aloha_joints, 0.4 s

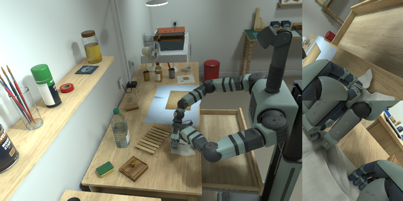R joints 76 19 85 64 43 -13 -122, 550 -13 793, 1 2 -100, 20 98 2, 51, tips 12 7 105, 18 70 105, 3 71 105, -11 71 102. L joints 76 26 91 85 57 -14 -133, 450 15 823, 0 0 -100, 20 98 0, 0, tips 13 -39 102, 19 -48 105, 6 -46 105, -10 -41 103. Torso joints 728. Base. Camera 385 1050 1858, 23 -81 -54, -97 -21 -10
[1.326, 0.458, 1.585, 1.490, 0.989, -0.242, -2.321, 0.00, 0.013, -0.039, 0.102, 0.019, -0.048, 0.105, 0.006, -0.046, 0.105, -0.010, -0.041, 0.103, 1.324, 0.333, 1.484, 1.116, 0.756, -0.234, -2.134, 0.63, 0.012, 0.007, 0.105, 0.018, 0.070, 0.105, 0.003, 0.071, 0.105, -0.011, 0.071, 0.102, 0.728, 0.000, 0.000, 0.000]

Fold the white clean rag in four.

[1.327, 0.459, 1.585, 1.491, 0.990, -0.242, -2.320, 0.00, 0.018, -0.068, 0.082, 0.016, -0.025, 0.093, 0.004, -0.035, 0.099, -0.010, -0.041, 0.103, 1.315, 0.337, 1.483, 1.113, 0.747, -0.238, -2.141, 0.03, 0.015, 0.038, 0.098, 0.017, 0.051, 0.103, 0.003, 0.058, 0.103, -0.011, 0.060, 0.102, 0.728, 0.000, 0.000, 0.000]
